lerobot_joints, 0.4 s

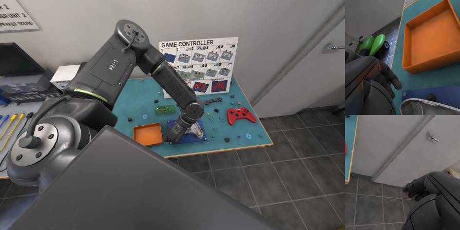R joints -62 68 90 125 88 -81 13, 350 -456 290, 0 0 -100, 100 0 0, 81, tips 13 -10 103, 18 89 104, 3 89 105, -11 90 102, -24 88 86. L joints 96 24 -129 116 114 -71 -125, 288 125 33, 1 0 -100, 93 -36 1, 16, tips 13 -20 92, 14 -59 91, 5 -37 62, -8 -34 55, -18 -33 50. Torso joints 764. Base. Head 29 59. Camera 112 31 569, 45 25 -85, 48 -88 0
{"right_j1.pos": -62.0, "right_j2.pos": 68.3, "right_j3.pos": 89.5, "right_j4.pos": 124.9, "right_j5.pos": 87.7, "right_j6.pos": -80.8, "right_j7.pos": 13.4, "right_grip.pos": 100, "right_thumb_x.pos": 12.5, "right_thumb_y.pos": -10.3, "right_thumb_z.pos": 103.3, "right_index_x.pos": 17.8, "right_index_y.pos": 89.0, "right_index_z.pos": 104.3, "right_middle_x.pos": 3.3, "right_middle_y.pos": 89.5, "right_middle_z.pos": 105.3, "right_ring_x.pos": -10.6, "right_ring_y.pos": 89.9, "right_ring_z.pos": 102.2, "right_little_x.pos": -23.7, "right_little_y.pos": 87.8, "right_little_z.pos": 85.8, "left_j1.pos": 95.8, "left_j2.pos": 24.1, "left_j3.pos": -129.4, "left_j4.pos": 116.2, "left_j5.pos": 114.0, "left_j6.pos": -71.1, "left_j7.pos": -124.6, "left_grip.pos": 20, "left_thumb_x.pos": 13.5, "left_thumb_y.pos": -19.5, "left_thumb_z.pos": 91.8, "left_index_x.pos": 14.0, "left_index_y.pos": -59.3, "left_index_z.pos": 91.4, "left_middle_x.pos": 5.2, "left_middle_y.pos": -36.7, "left_middle_z.pos": 62.0, "left_ring_x.pos": -8.1, "left_ring_y.pos": -33.7, "left_ring_z.pos": 55.3, "left_little_x.pos": -17.7, "left_little_y.pos": -32.8, "left_little_z.pos": 49.7, "t1.pos": 763.8, "forward.pos": 0.0, "left.pos": 0.0, "turn_left.pos": 0.0, "pan.pos": 28.8, "tilt.pos": 58.6}

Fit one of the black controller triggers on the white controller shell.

{"right_j1.pos": -62.1, "right_j2.pos": 68.2, "right_j3.pos": 89.3, "right_j4.pos": 125.0, "right_j5.pos": 87.6, "right_j6.pos": -80.6, "right_j7.pos": 13.4, "right_grip.pos": 100, "right_thumb_x.pos": 12.5, "right_thumb_y.pos": -10.3, "right_thumb_z.pos": 103.3, "right_index_x.pos": 17.8, "right_index_y.pos": 89.0, "right_index_z.pos": 104.3, "right_middle_x.pos": 3.3, "right_middle_y.pos": 89.5, "right_middle_z.pos": 105.3, "right_ring_x.pos": -10.6, "right_ring_y.pos": 89.9, "right_ring_z.pos": 102.2, "right_little_x.pos": -23.7, "right_little_y.pos": 87.8, "right_little_z.pos": 85.8, "left_j1.pos": 99.3, "left_j2.pos": 38.0, "left_j3.pos": -131.2, "left_j4.pos": 110.9, "left_j5.pos": 120.4, "left_j6.pos": -71.8, "left_j7.pos": -126.2, "left_grip.pos": 19, "left_thumb_x.pos": 13.5, "left_thumb_y.pos": -19.5, "left_thumb_z.pos": 90.8, "left_index_x.pos": 14.0, "left_index_y.pos": -59.3, "left_index_z.pos": 91.5, "left_middle_x.pos": 5.2, "left_middle_y.pos": -36.7, "left_middle_z.pos": 61.8, "left_ring_x.pos": -8.1, "left_ring_y.pos": -33.6, "left_ring_z.pos": 55.4, "left_little_x.pos": -17.3, "left_little_y.pos": -32.4, "left_little_z.pos": 49.4, "t1.pos": 765.4, "forward.pos": 0.1, "left.pos": -0.1, "turn_left.pos": 0.0, "pan.pos": 28.8, "tilt.pos": 58.6}
